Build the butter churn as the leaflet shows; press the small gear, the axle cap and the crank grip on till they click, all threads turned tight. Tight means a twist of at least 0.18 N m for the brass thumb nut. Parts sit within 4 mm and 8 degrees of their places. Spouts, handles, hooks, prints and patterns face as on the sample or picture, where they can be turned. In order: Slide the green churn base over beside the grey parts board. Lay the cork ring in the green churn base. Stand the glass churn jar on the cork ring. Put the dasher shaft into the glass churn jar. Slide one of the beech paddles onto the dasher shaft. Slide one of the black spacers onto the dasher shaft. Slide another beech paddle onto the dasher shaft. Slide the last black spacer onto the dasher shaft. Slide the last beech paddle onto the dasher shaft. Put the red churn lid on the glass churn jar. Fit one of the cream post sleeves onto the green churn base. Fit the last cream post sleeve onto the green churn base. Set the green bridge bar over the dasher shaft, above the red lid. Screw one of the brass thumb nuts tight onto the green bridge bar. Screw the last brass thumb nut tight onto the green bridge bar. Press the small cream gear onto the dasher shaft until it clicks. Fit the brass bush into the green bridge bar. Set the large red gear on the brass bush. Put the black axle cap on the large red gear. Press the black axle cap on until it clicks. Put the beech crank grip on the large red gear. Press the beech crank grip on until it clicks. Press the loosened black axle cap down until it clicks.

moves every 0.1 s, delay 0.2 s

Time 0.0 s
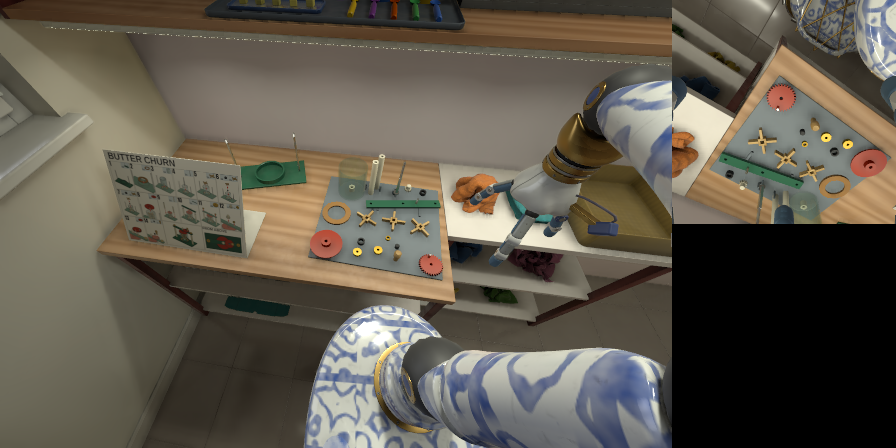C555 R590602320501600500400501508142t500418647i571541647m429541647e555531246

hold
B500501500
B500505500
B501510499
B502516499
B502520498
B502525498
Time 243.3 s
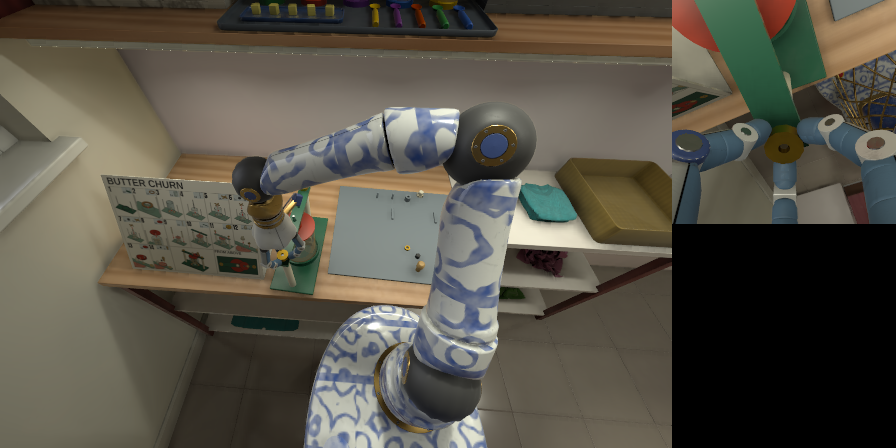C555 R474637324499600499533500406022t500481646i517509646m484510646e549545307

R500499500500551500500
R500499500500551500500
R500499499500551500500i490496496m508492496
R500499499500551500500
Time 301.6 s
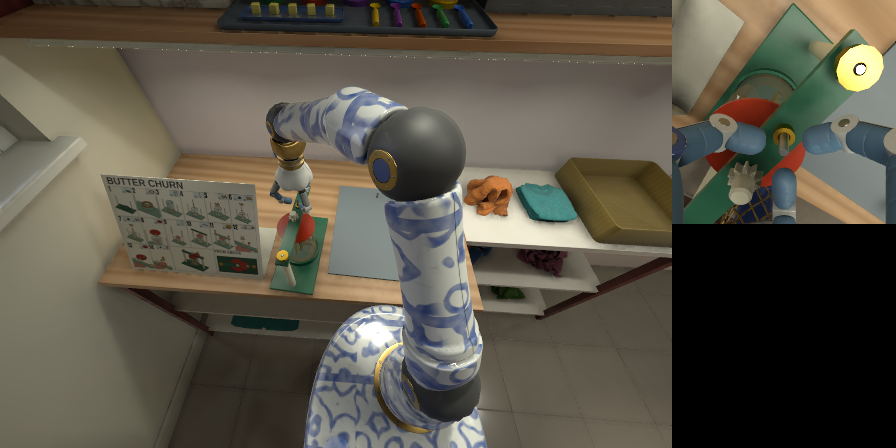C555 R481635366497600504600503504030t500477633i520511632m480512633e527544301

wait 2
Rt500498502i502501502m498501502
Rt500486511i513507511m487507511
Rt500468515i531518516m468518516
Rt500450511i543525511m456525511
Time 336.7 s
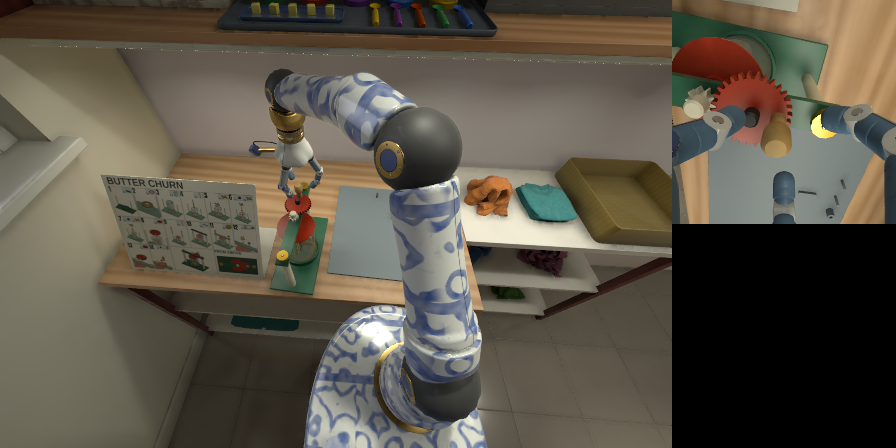C555 R481626374498600499555502584073t500455647i538522647m462522647e529549309

R501499503501526500500t500483500i516509500m484509500
R500500503500526500500t500486500i513508500m487508500
R500500503500525499500
R500500503500522499500
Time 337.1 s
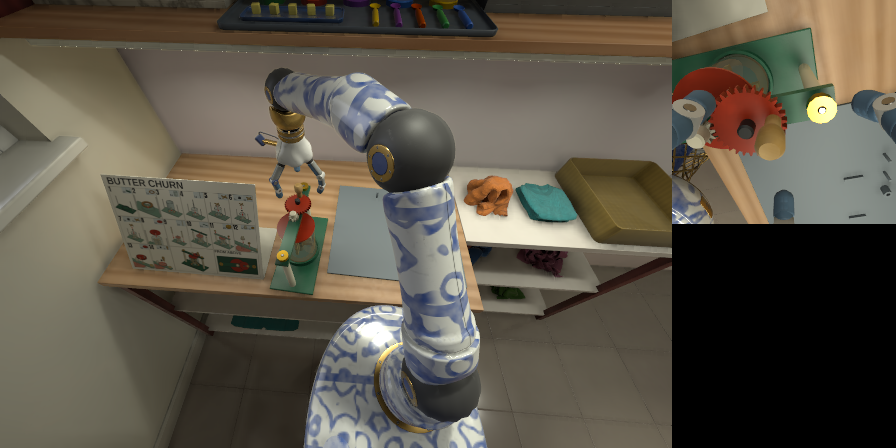C555 R482626375499600500583501555117t500433647i558533647m442533647e527549308

R500500501500513500500
R501502500
R501510500
R500521500
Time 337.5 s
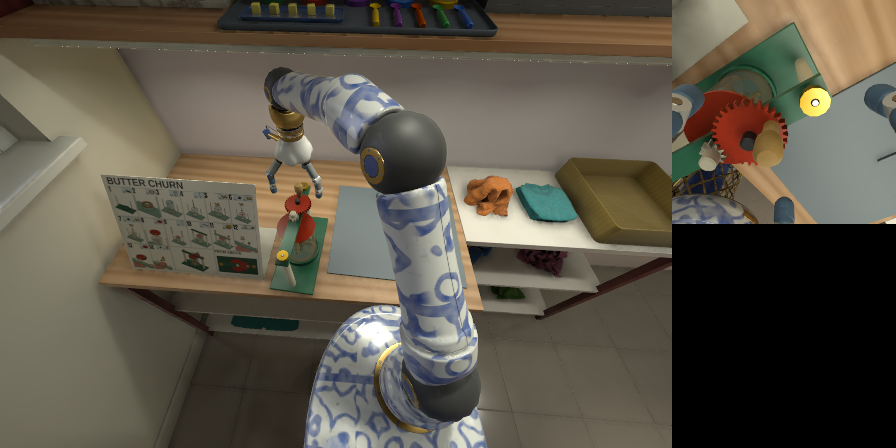C555 R482627376499600500593501536124t500430647i561535647m439535647e526549308

R500529500
R500532500e501506508
R500530500
R500526500
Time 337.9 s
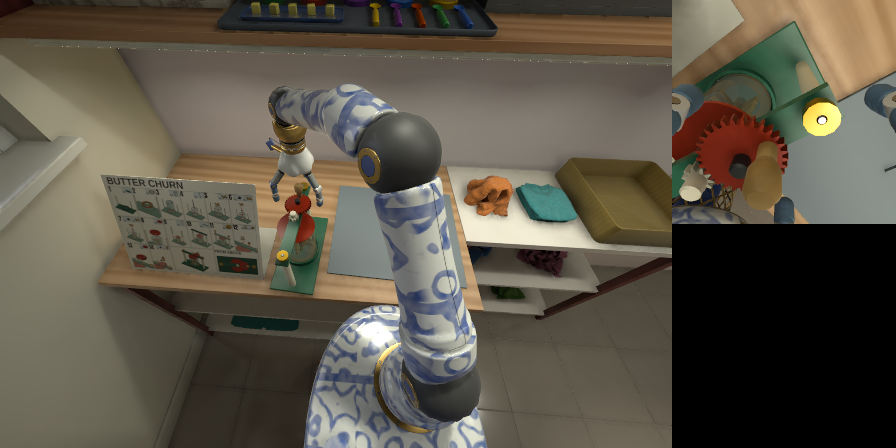C555 R482639376500600500593500537125t500430647i561535647m439535647e526551311

R500520499
R500514500
R501511502
R501511503
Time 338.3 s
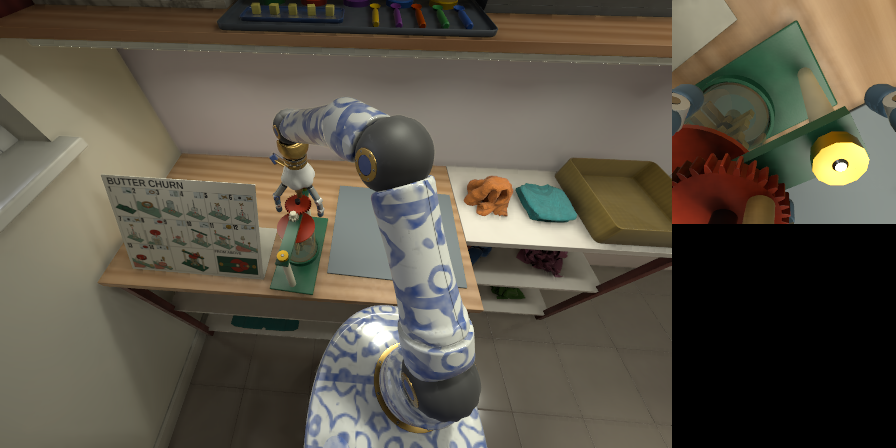C555 R482649376499600500593500537125t500430647i561535647m439535647e525554313

R501512502
R500515501
R500515500
hold
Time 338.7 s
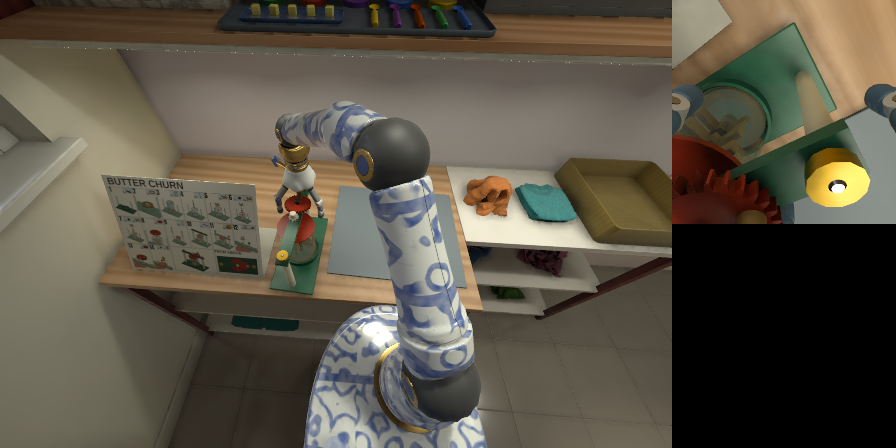C555 R482650377499600499593501537125t500430647i561535647m439535647e524555316

hold
R499504499
R499494499503500499500
R500480499
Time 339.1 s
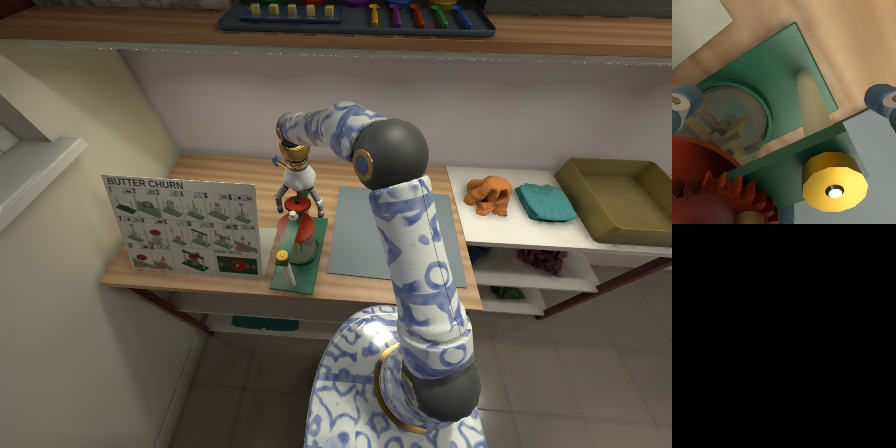C555 R482650377499600498593502536125t500430647i561535647m439535647e524556316

R500466499t500503500i498499500m501499500
R500462496t500509500i494496500m506496500
R499466492t500512500i490494500m509494500
R498473490i490494500m509495500
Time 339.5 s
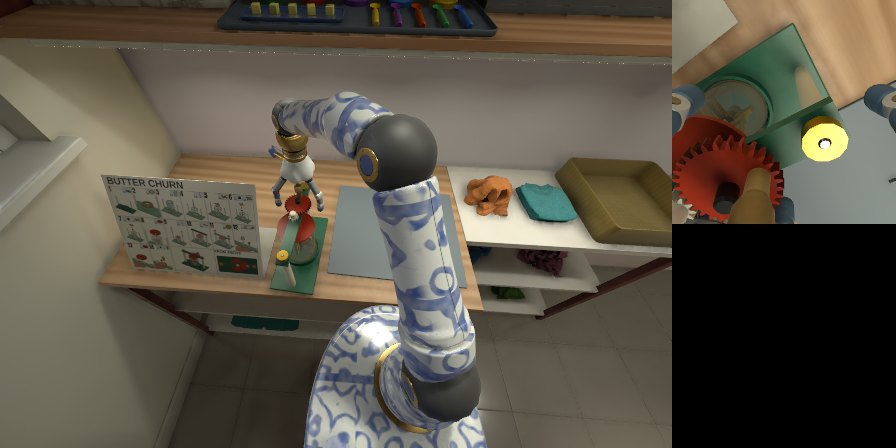C555 R482638376499600501593500537119t500434647i559534647m441534647e526551310

R499480490500497500500t500505500i490494500m510495500
R500490494500482500500t500503500i490494500m510495500
R500497498499466499500t500504500i490494500m510494500
R500500500499458499500t500507500i490494500m510494500
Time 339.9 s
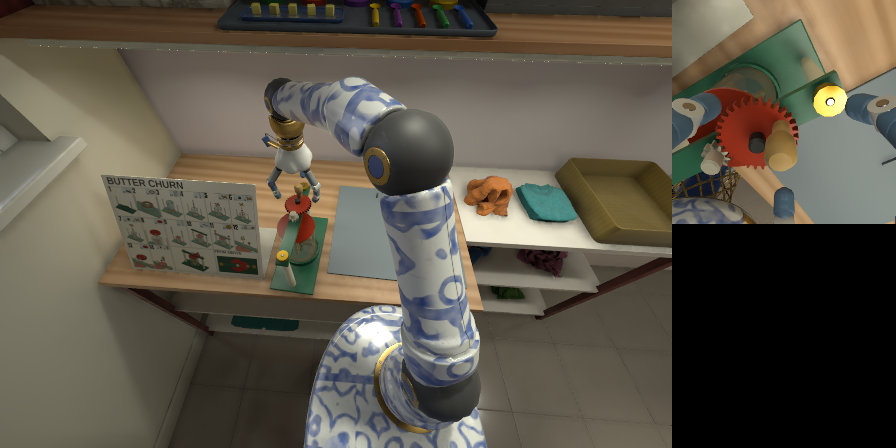C555 R481629372499600501588500548093t500443647i546526647m453527647e527547306

R500501500500454500500t500508500i490494500m510494500e510503507
R500500498500454500500t500508500i489494500m510494500
R500500495500458500500t500510500i489494500m511494500
R498501490500473500500t500512500i495497500m505497500
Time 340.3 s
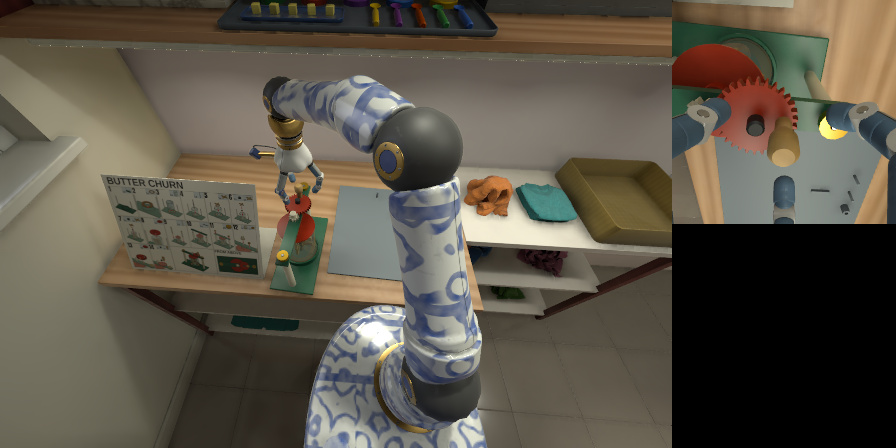C555 R481628372500600501538499592069t500452647i534519647m465520647e531548308

R499501488500489500500t500512500i495497500m505497500
R499501489t500506500i498499500m502499500
R499501491t500507498i487493496m513492496
R499500495t500502500i497499500m502498500
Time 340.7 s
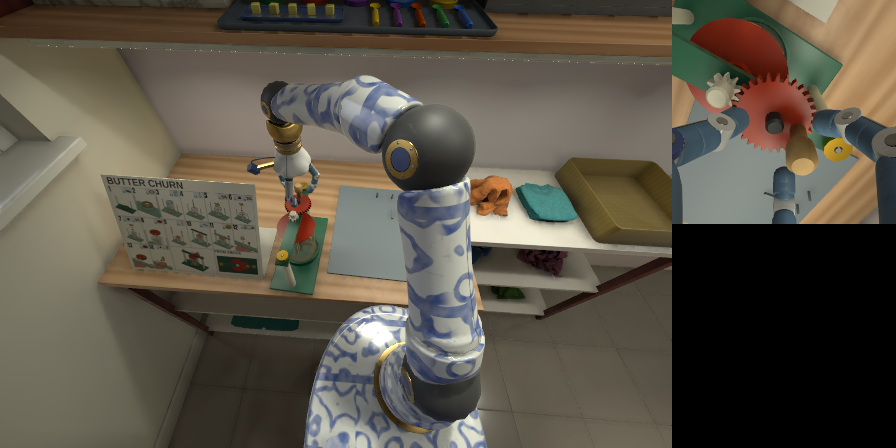C555 R481629367500600501514499599048t500465647i526515647m473516647e532546306

Rt500504500i496498500m504498500
Rt500503501i498499501m502499501
R500500500500499500500t500504500
Rt500505500i496498500m504498500
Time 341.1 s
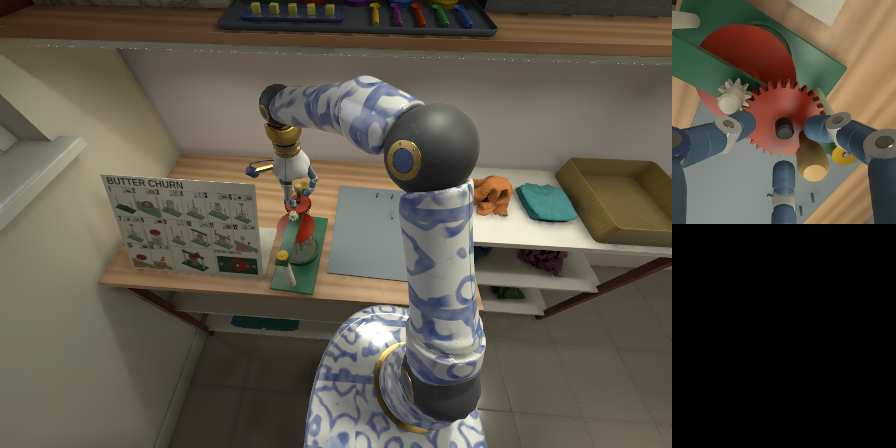C555 R480629366500600501514499599037t500470646i521512646m478513646e532545305

Rt500505500i496498500m504498500
Rt500505500i496498500m504498500
Rt500505500i496497500m504498500
Rt500505500i496497500m504498500
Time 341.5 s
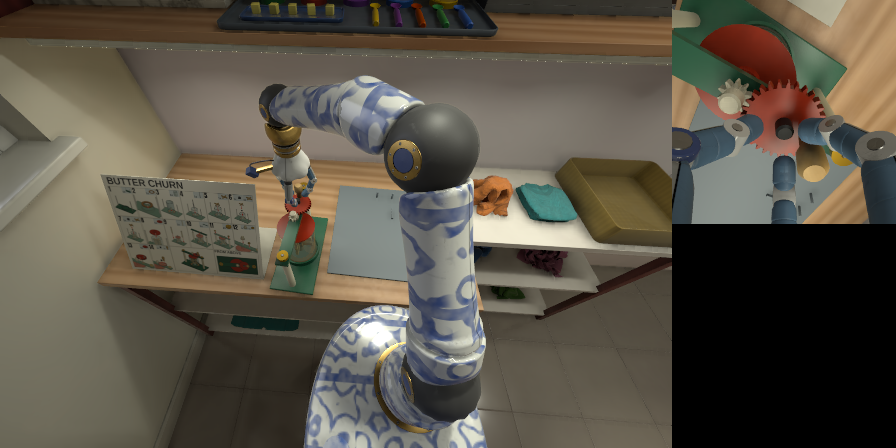C555 R480629366500600501513499599026t500476647i516510646m483510646e532545305

Rt500505500i496497500m504497500
Rt500505500i496498500m504497500
Rt500505500i496498500m504497500
Rt500505500i496498500m504498500
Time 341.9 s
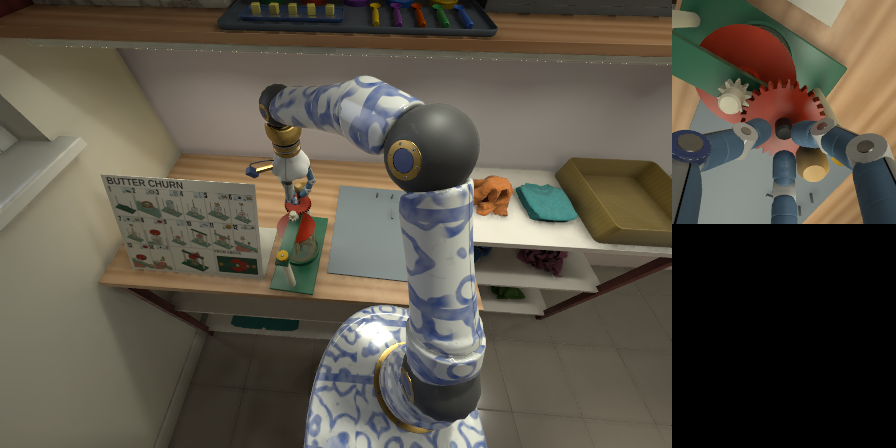C555 R480629366500600501513499599015t500482647i512507647m487507647e532545306

Rt500505500i496497500m504498500
Rt500505500i496497500m505498500
Rt500505500i495497500m505497500
Rt500505500m505497500
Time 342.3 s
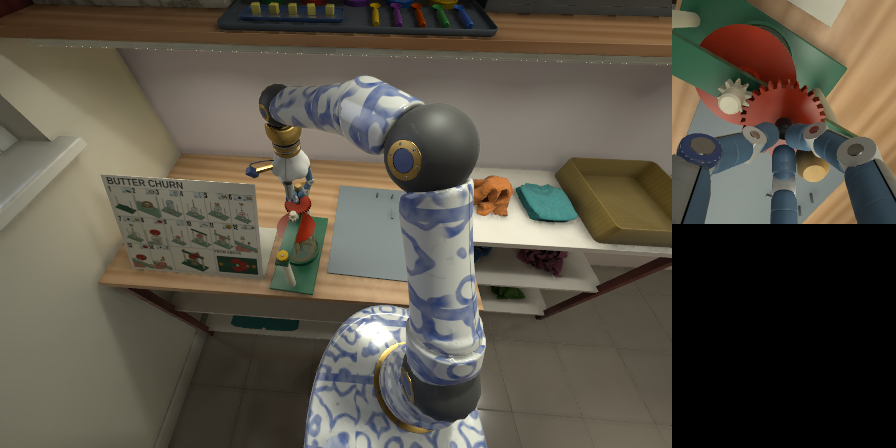C555 R480629366500600501513499599002t500489647i507504647m492505647e532545306

R500501500t500505500
R500505500t500506497i491495495m509495495
R500509500t500505498i492496496m508496496
R500511499
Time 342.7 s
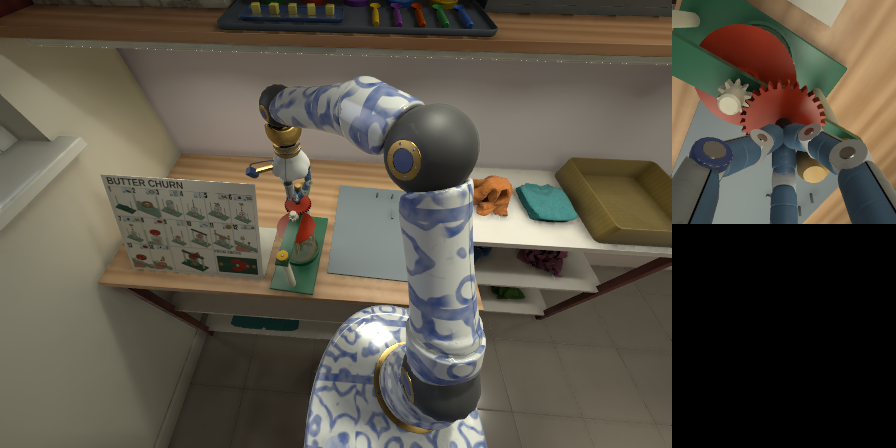C555 R480630366500600501513499599000t500492647i506503648m493504648e532546306

R500514499t500507497i488493494m511494494
R500515499t500507496i487492493m512492493
Rt500508496i486491492m513491492
R500515500t500509496i485491491m514491491
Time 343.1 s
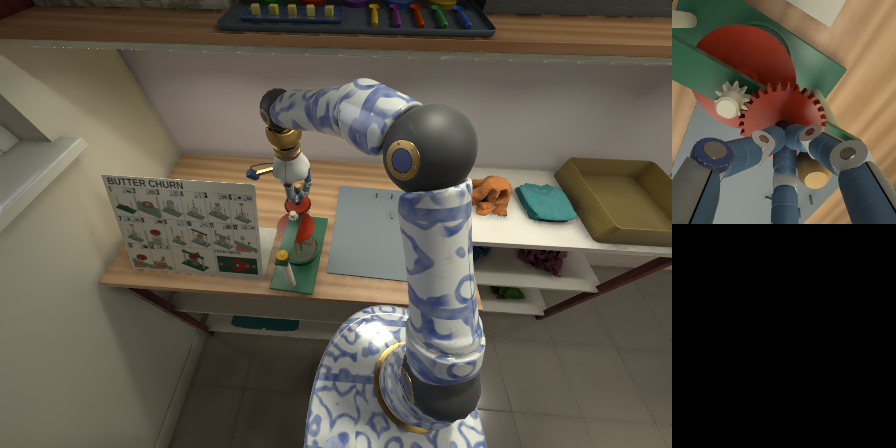C555 R480631366499600502513498599000t500493646i506504648m493505648e532546306

Rt500510495i484490490m515490490
R500513500i483489489m517490489
R500507500t500511494i482489488m518489488
R500499499t500512493i481488487
R500496496t500513493i480488486m520488487
R499494491t500514492i479487485m521487485
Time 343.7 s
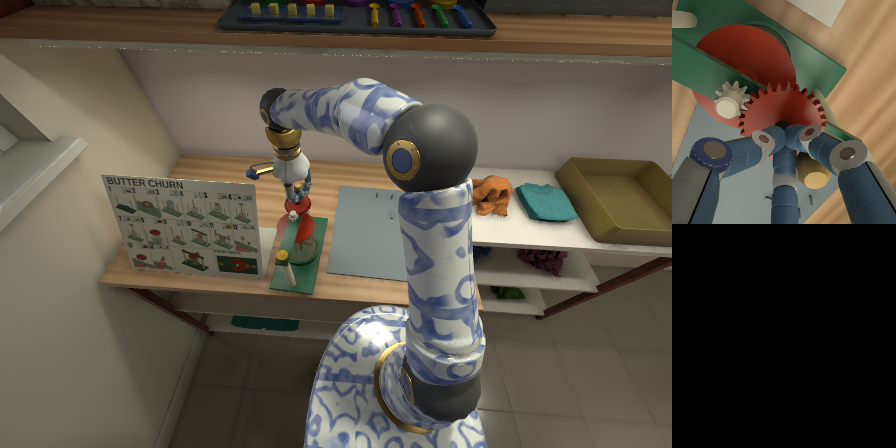C555 R480630366499600501513499599000t500493646i506504648m493505648e532546306

R499494487t500511494i482489488m517489488
R499493488t500511494i483490489m516490489
R499485488t500508496i488493492m512493492
R499475488t500502498i496498496m505497496
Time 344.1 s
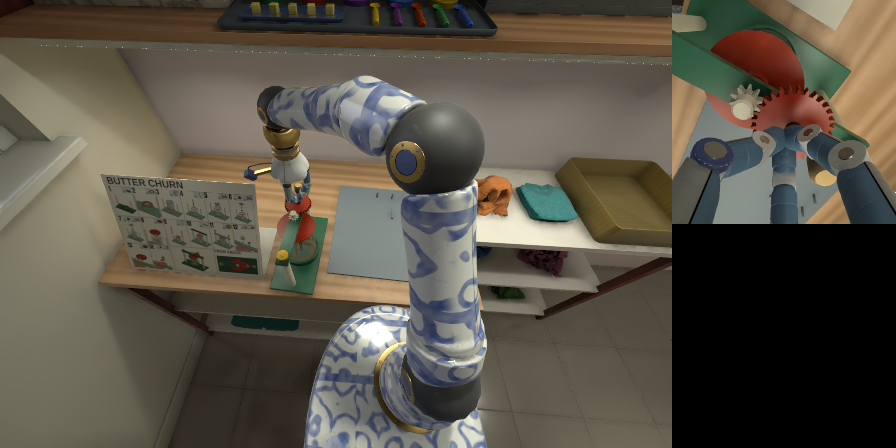C555 R480628361500600501513499599000t500494646i506503648m494503647e533543302

R499467486t500493500i506503499m494503499
R499461484t500498500i501501499m499501499
R499460483t500494501i505503500m495503500
R499461484t500497500i503502500m497502500
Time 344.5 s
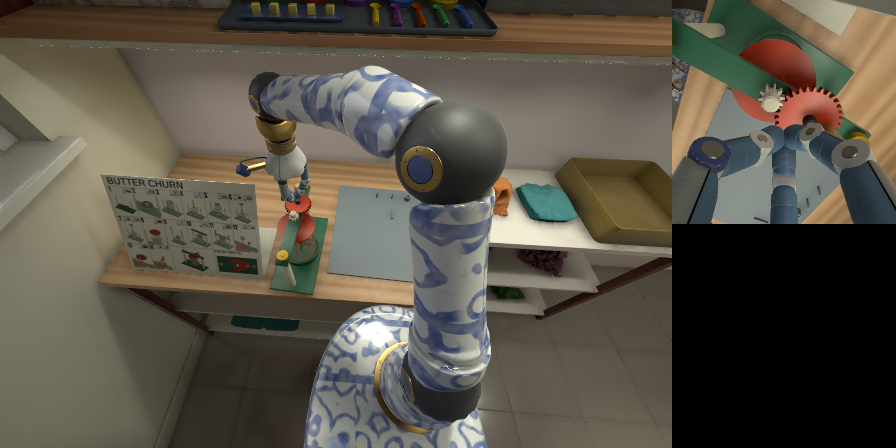C555 R479616356499600501513499599003t500490646i508504647m492504646e534539294

R499468487t500492500i508504500m492504500
R500477491t500489500i511506500m489506500
R500488495t500485500i514508500m486508500
Rt500483500i515509500m484509500
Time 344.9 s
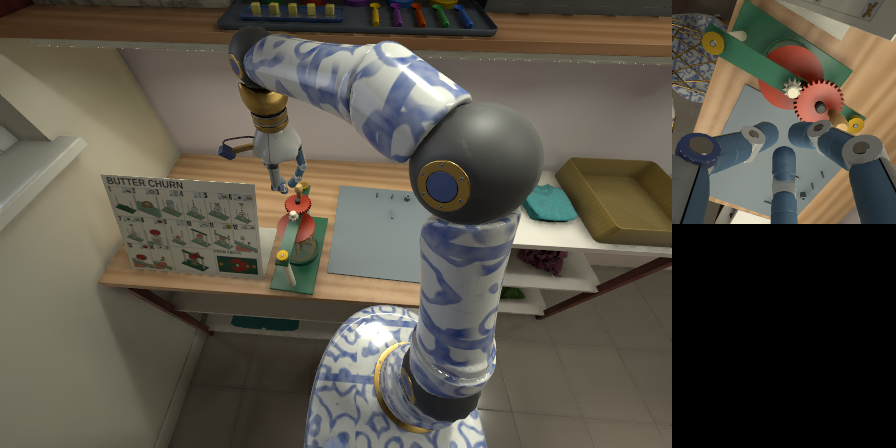C555 R479600350499600501513499599016t500483646i514507647m487508646e535536289

Rt500486500i513508500m487508500
hold
hold
hold
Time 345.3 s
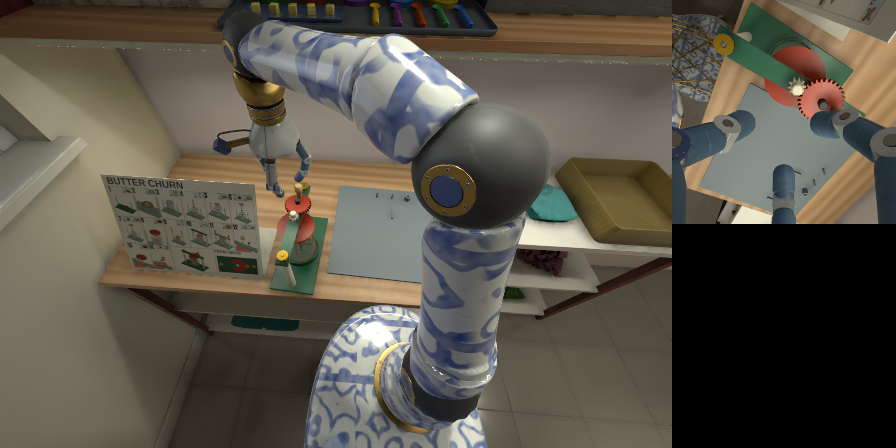C555 R479598349500600501513499599054t500464647i530517647m470517646e535536288

hold
hold
hold
hold
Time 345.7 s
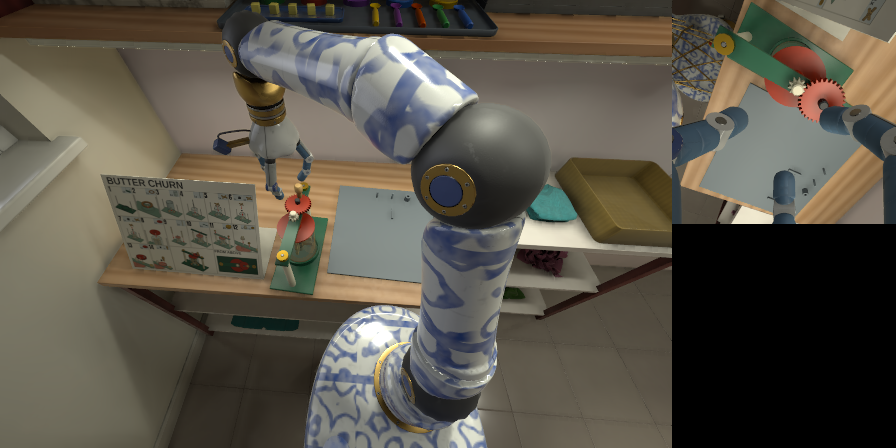C555 R479598349500600501513499599059t500462647i533519647m467519646e535536289

hold
hold
hold
hold
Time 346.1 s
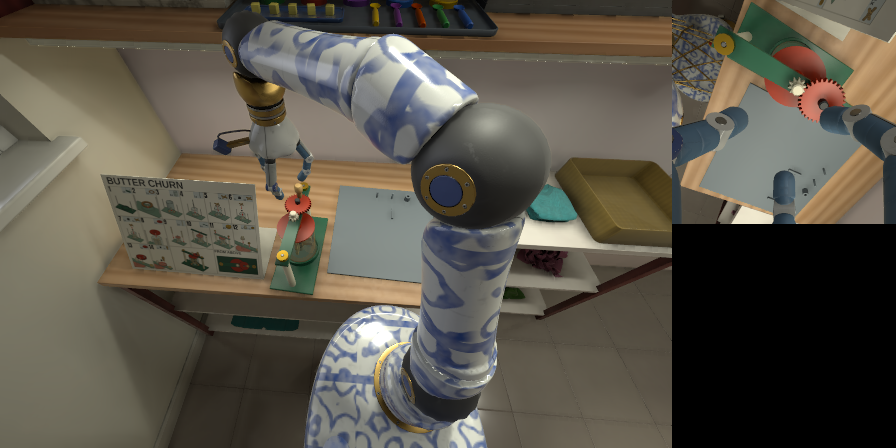C555 R479598349500600501513499599059t500462647i533519647m467519646e535536289

done
